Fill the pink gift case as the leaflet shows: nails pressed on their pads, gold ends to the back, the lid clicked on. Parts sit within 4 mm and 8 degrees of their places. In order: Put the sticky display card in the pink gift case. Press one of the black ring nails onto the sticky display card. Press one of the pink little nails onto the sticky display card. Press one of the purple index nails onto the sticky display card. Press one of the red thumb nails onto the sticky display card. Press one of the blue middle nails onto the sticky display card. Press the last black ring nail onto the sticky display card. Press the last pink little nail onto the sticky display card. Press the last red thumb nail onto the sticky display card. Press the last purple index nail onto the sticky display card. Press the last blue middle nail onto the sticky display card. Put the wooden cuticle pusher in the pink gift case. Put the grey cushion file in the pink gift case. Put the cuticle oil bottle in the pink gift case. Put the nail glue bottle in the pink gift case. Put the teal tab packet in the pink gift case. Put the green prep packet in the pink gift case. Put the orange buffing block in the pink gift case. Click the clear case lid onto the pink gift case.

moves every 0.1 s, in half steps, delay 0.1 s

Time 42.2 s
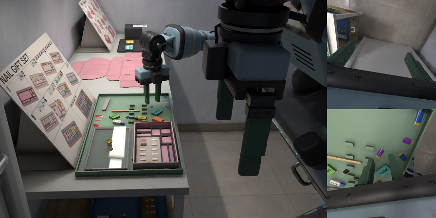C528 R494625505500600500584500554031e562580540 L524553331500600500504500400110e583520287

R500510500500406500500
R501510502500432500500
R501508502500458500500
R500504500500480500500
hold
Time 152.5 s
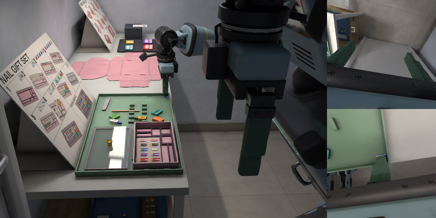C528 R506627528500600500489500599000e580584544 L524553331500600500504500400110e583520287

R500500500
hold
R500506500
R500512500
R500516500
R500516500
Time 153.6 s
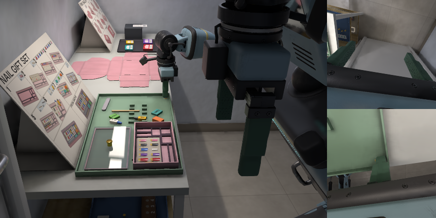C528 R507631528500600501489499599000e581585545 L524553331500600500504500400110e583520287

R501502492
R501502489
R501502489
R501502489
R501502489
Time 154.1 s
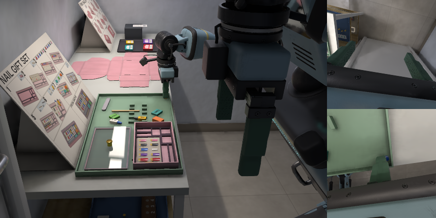C528 R507631526500600501489499599000e580585544 L524553331500600500504500400110e583520287

R501502489
R501502492
R501502492
R502502490
R501502492
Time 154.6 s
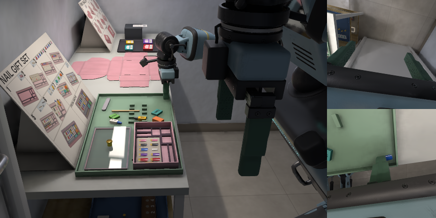C528 R507630524500600501489499599000e580585544 L524553331500600500504500400110e583520287

hold
hold
R499502498
hold
hold
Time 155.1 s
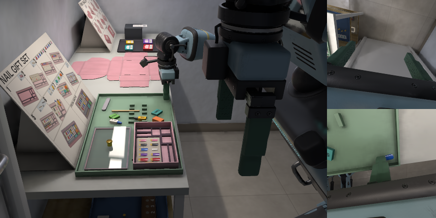C528 R507631523500600501489499599000e580585544 L524553331500600500504500400110e583520287

R500502500
hold
R500500500
R500498500
R500496503
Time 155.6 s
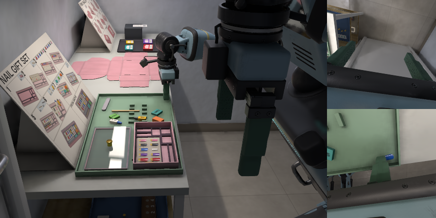C528 R507630523500600501489499599000e580585544 L524553331500600500504500400110e583520287

R498494507
R496494514
R495496522
R495500522
R497504518
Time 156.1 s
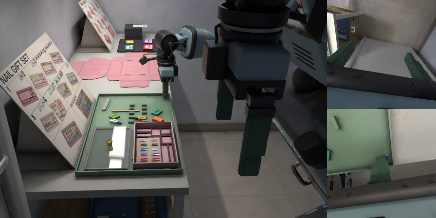C528 R506629526500600500489500599000e580585544 L524553331500600500504500400110e583520287

R498504510
R500506503
R500506500
hold
R500502500
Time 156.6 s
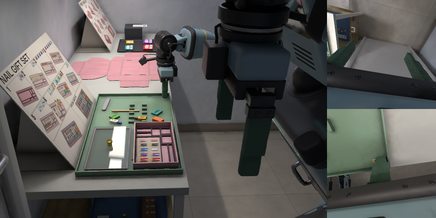C528 R506630528500600500489500599000e580585544 L524553331500600500504500400110e583520287

R500502497
R500502494
R501502492
R501502492
R502502490
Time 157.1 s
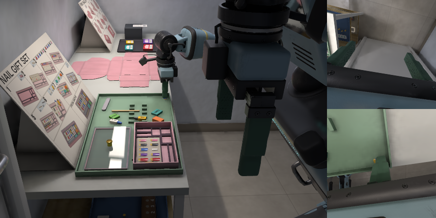C528 R506630527500600501489499599000e580585544 L524553331500600500504500400110e583520287

R502502490
R501502489
R501502489
R501502489
R501502492
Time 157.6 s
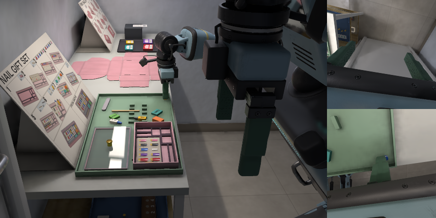C528 R507630524500600501489499599000e580585544 L524553331500600500504500400110e583520287

R501502492
R501502489
R501502489
R501502492
R501502492
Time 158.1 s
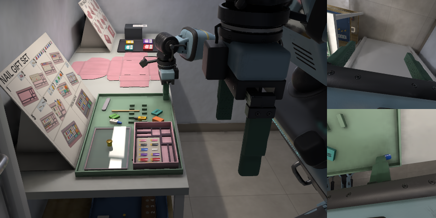C528 R507630522500600501489499599000e579585544 L524553331500600500504500400110e583520287

R501502492
hold
hold
hold
hold
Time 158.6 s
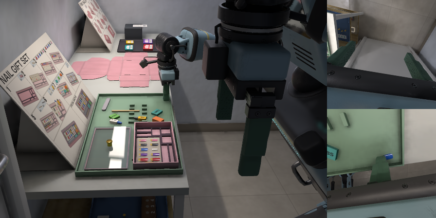C528 R507630521500600501489499599000e579585544 L524553331500600500504500400110e583520287

R500500500
R500498500
R500496500
R498490501
R498484504
R497482508
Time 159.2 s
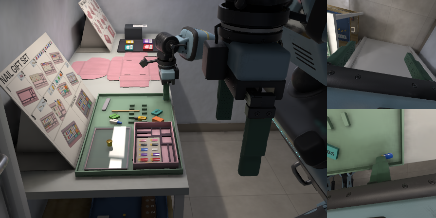C528 R507629521500600501489499599000e579585544 L524553331500600500504500400110e583520287

R495486512
R495492515500500500531
R496498511
R498502504
R498504501
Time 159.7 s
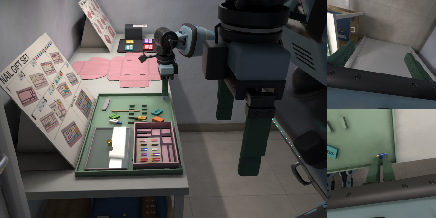C528 R506626524500600500489500599016e579584544 L524553331500600500504500400110e583520287

hold
hold
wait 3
R502506499498496501500
R502514499498494501500
R502518499500496500500
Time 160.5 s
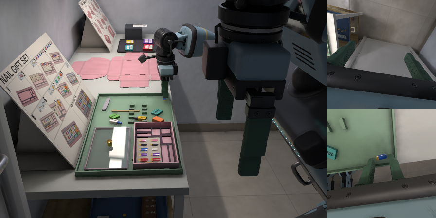C528 R506627524500600500488500599031e579584544 L524553331500600500504500400110e583520287

R500516500
R500512500
hold
R500504500
R500502500
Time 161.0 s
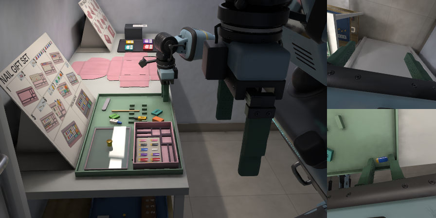C528 R506631524500600500486500599031e579585544 L524553331500600500504500400110e583520287

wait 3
R500500500500500500497
hold
R500500500500500500497
hold
R500500500500500500497
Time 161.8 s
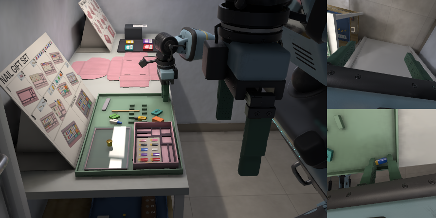C528 R506631524500600500486500599025e579585544 L524553331500600500504500400110e583520287

hold
hold
R500500500500500500496
R500500500500500500509
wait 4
R500500500500500500510
R500500500500500500507
hold
hold
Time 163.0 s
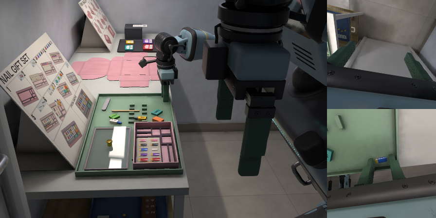C528 R506631524500600500486500599031e579585544 L524553331500600500504500400110e583520287

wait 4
R500502500500500500497
R500500500500500500496
hold
R500502500500500500497
hold
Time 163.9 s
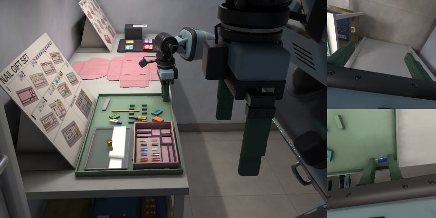C528 R506631524500600500486500599027e579585544 L524553331500600500504500400110e583520287

R500500500500500500497
hold
hold
R500500500500500500510
hold
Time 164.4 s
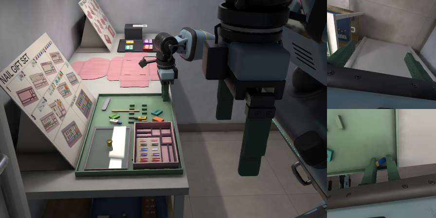C528 R506631524500600500486500599021e579585544 L524553331500600500504500400110e583520287

hold
hold
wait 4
R500500500500500500497
hold
hold
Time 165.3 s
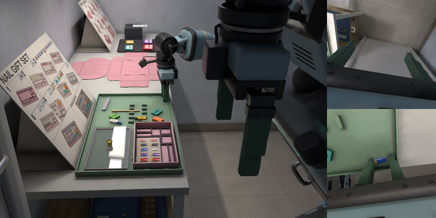C528 R506631524500600500486500599030e579585544 L524553331500600500504500400110e583520287

R500500500500500500497
hold
R500500500500500500497
hold
hold
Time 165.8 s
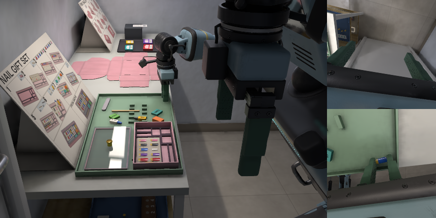C528 R506631524500600500486500599024e579585544 L524553331500600500504500400110e583520287

R500502500500500500496
R500500500500500500509
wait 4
R499482483500508500500
R496464461500520500500
R493452427500540500500
R488450397500556500500e444474487 Le500500500
R487466383500564500500
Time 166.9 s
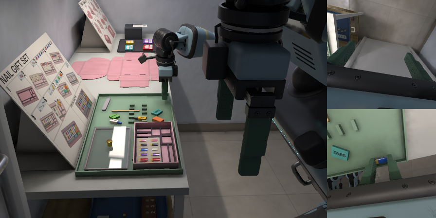C528 R505624515500600500503500600025e575584544 L524553331500600500504500400110e583520287

R487486380499568498500
R487502374499570498500
R486502373498570501500e415476459
R488500371498572501500e414472452
R486500373497572500500e412468441
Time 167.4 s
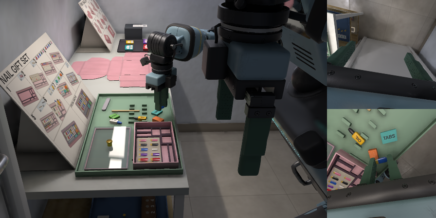C528 R502620484500600501556500583025e554576535 L524553331500600500504500400110e583520287

R486508370499572498500e410472432
R485516368500574500500
R487524383498566501500
R489530404498554501500
R492528438498536501500
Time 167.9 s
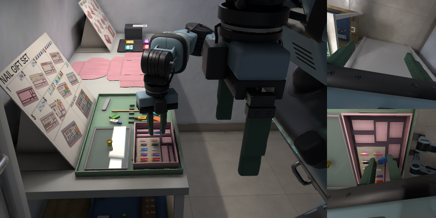C528 R498623445500600500597500523025e530570515 L524553330500600500504500400110e583520287

R495522470498518501500
R499512490497508500500
hold
R498500501500500500500
hold
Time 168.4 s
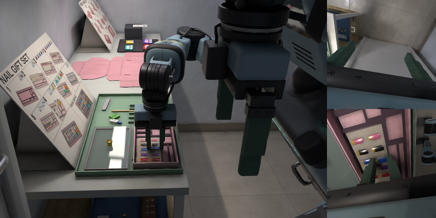C528 R498628436500600499600500505025e525572509 L524553331500600500504500400110e583520287

hold
hold
R498502501
R498504501
hold
hold
